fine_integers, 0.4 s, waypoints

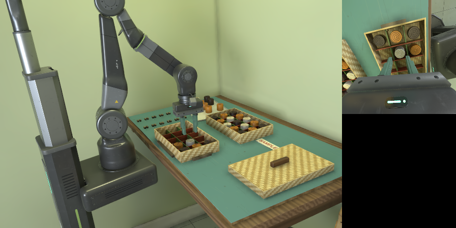R 320 -149 90, 0 0 -100, -96 27 0, 37. Base. Camera -274 -1042 554, 47 81 -34, 84 -53 -10
31991,-14898,8955,19013,-24964,-43,3696,0,0,0

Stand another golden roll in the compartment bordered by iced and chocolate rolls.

38368,-9547,12480,20422,-23813,-4,4296,-3,-11,0
